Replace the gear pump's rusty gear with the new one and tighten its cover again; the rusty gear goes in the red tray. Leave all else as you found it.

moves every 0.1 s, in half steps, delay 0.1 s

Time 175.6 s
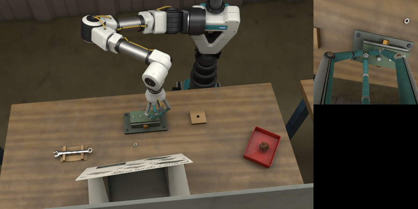C557 R489835458500600501402500522019t500484699i514508700m486508699e424763522

R503496502500452500500
R503496502500406500500e495512502
R502498501498372499500
R501500503498358499500e496512503
R501498503498354499500
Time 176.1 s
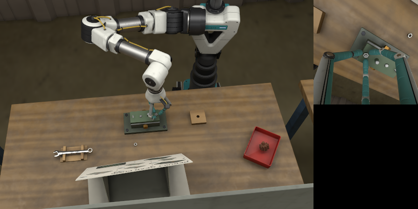C557 R490835458500600500404501471020t500484699i514508700m485508699e424765522

R502498501500352500500
R503496502500350500500
R502498501500350500500e496514500
R502498501500350500500m500501501
R502498501500350500500
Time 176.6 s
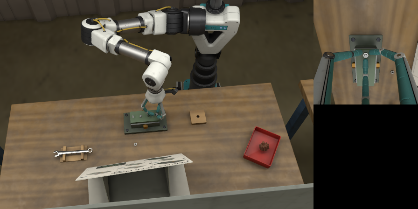C557 R489835458500600500479500402020t500484699i514508700m486508699e424767521

R503498502500350500500e498510499
R503498502500350500500
R503498504500350500500
R503496504500350500500e496510503
R501498503501350498500
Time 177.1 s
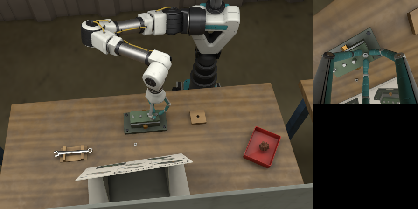C557 R489835458500600500576500435020t500484699i514508700m485509700e423769521

R502498501501350498500
R502498501500350500500e496510503
R503498502498350499500
R503498504498350499500
R503498504500350500500
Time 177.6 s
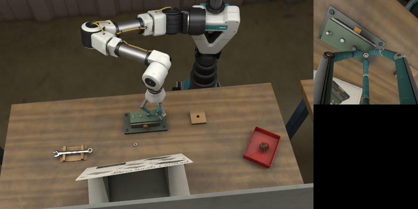C557 R489835458500600500594500535020t500484699i514508700m486509700e423771520

R502498501500350500500e498512499
R502496501500350500500
R502496501498350499500
R503498502498356499500t500502501i497499500m503498500e497510501
R503498502500388500500t500504501i495497500m505497500
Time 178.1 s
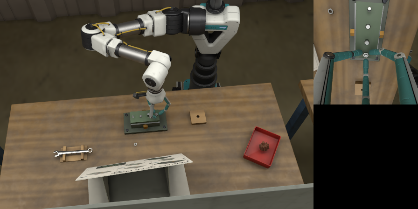C557 R489835458500600501514499599020t500484699i514508700m486509700e423773520

R503498502500424500500t500505500
R502498501500460500500t500506500i499499500m505497500
Rt500502499m501499499
Rt500505498i493495497m506496497
Rt500508496i488492495m512494495
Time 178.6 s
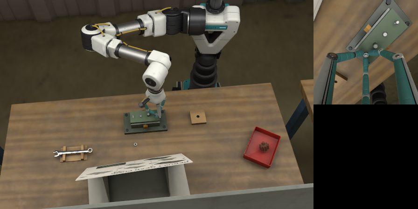C557 R490835458500600501471500596012t500489700i511507700m489506700e423774519

Rt500508497i488493495
Ri489494496
R503496504500526500500t500510497i485492494m515491494
R503496504500570500500t500511496i484491493m516490493e499496506
R503498504500612500500
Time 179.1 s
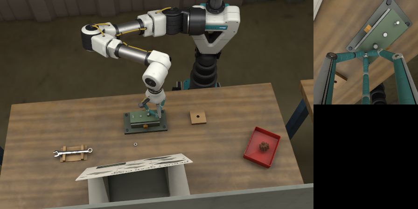C557 R489835458500600501477499597009t500490699i510506699m491505699e423773520

R503498502499636502500t500511496
R502502501502646501500t500506498i489494496m511495496e500494504
R502502501502650501500t500507497i488493495m512494495
R502502501502650501500t500508497i487492494m513493494
R502502501500650500500t500509497i486491494m515492494e500496504
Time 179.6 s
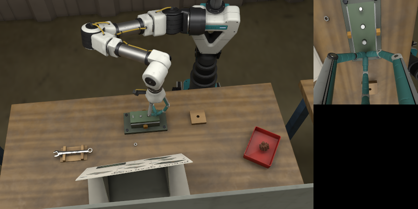C557 R489834458500600500567499574001t500494697i506504698m493503698e423772520

R502502501499650502500t500510496i484491493m516492493
R502502501499650502500t500511496i483490492m517491492e500494504
R502502501502650501500t500513495i482489491m519490491
R502502501502650501500e498490508
R501502503500652500500
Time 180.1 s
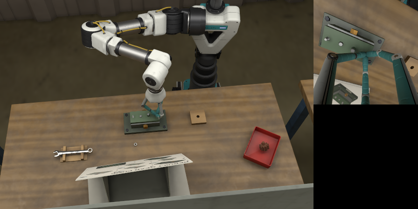C557 R489834458500600500597500477001t500494697i506504698m494503698e423770520

R503502504500652500500
R503502504500650500500e499496506
R503502502502650501500
R503502502502650501500e500492504
R503502502502650501500
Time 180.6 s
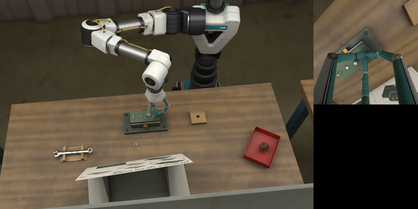C557 R489834458500600500526500403001t500494697i506504698m493503698e424768521

R503502504500650500500e502490505
R503502502500650500500
R503502502500650500500
R503502502500650500500e499494506
R503502502502652501500
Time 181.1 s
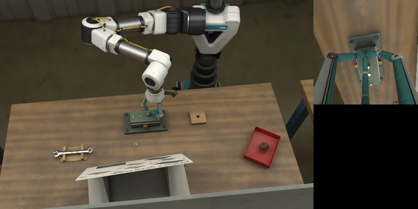C557 R489834458500600500428501431001t500494697i506504698m493503698e424766522

R503500502501652503500
R503500502501632503500t500511496i483490493m517491493e500492504
R503500502499596502500t500502499i493496497m507497497
R503502502500558500500t500493502i504502501m496503501
Rt500490502i507505501m492505501
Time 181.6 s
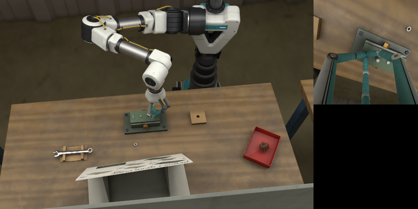C557 R489834458500600500401500514002t500493697i507503698m494504698e424763522

R503502502t500488503i508507502m490505502
Rt500490502
Rt500498500i502501500m498501500
Ri501500500
R502494501t500502500
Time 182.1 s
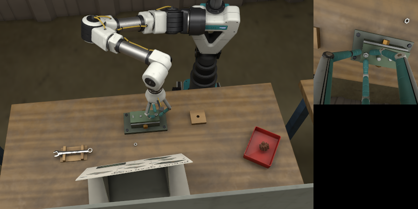C557 R489835458500600501402500522023t500482700i515509699m485509699e424764522

R502478501
R502462501500496500500t500501500
R501460498500490500500
R497466496500478500500
R491478488500456500500
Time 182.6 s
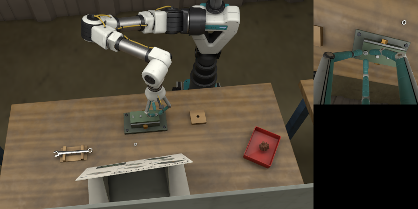C557 R489829458500600501401500517022t500483700i515509699m485509699e425762522

R483488477498432499500e497506501
R475494468500406500500e501506494
R468496459500388500500e499510493
R463498455500376500500e501518487
R463498452498372499500e501518487
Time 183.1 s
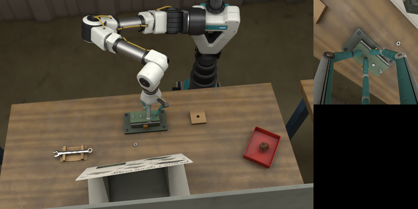C557 R484828451500600501411501454022t500483700i515509699m485509699e425763520

R463498452498370499500e501518487
R462498454498368499500e502512488
R463498455497368501500
R462498454497368501500
R463498452497370501500
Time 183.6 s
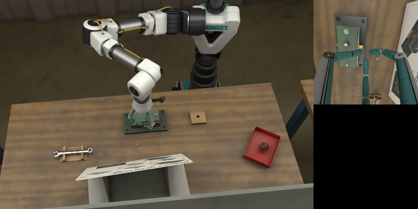C557 R475828440501600500485501401022t500483700i515509699m485509699e426766517

R462500454500370500500e507514479
R462506454500370500500e509514475
R463520455500372500500e508516477
R470546463499392502500e504526481
R477572471497416501500e499532490
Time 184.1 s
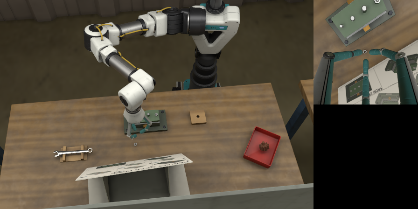C557 R468831430501600501568500426022t500483700i515509699m485509699e428769512

R488578484497448501500
R495568493497472501500
R500542500
R501520503500496500500
hold
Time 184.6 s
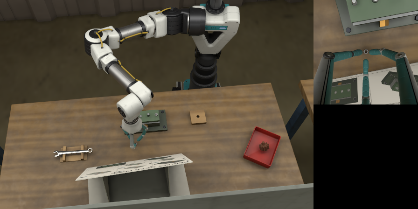C557 R466844428500600500583500444022t500483700i515509699m485509699e427774512

hold
hold
hold
R504508500499508502500
R506522501497514501500
R506532501497514501500
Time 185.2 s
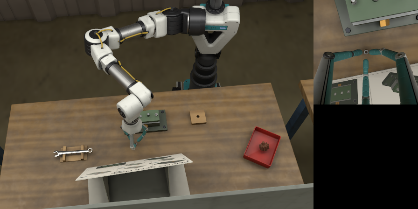C557 R466846428500600500581500442022t500483700i515509699m485509699e427774511

R503532502500510500500
R503522504
R502510501500502500500
hold
hold
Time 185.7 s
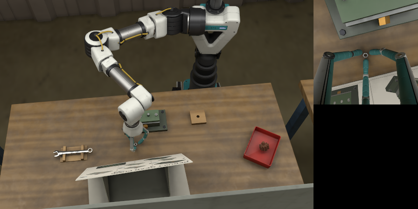C557 R466850428500600500579500438021t500483700i515509699m485509699e427776511

hold
Rt500505500i496498500m503498500
R503498504
Rt500505500i496498500m503498500
Rt500505500i496498500m503498500
Rt500505500i496498500m503498500
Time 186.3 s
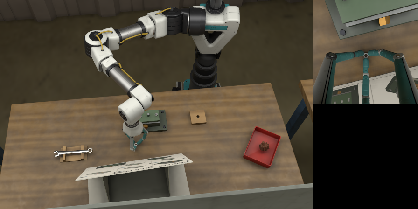C557 R466850428500600500579500438012t500489700i511506699m489507699e427776512

Rt500501500i496497500m504498500
Rt500504498i496497498m504497498
Rt500509496i489493495m511494495
Rt500514494i483490492m516491492
Rm516491493
Rt500512496m514492494
R502502501t500507498i490494496m509495497
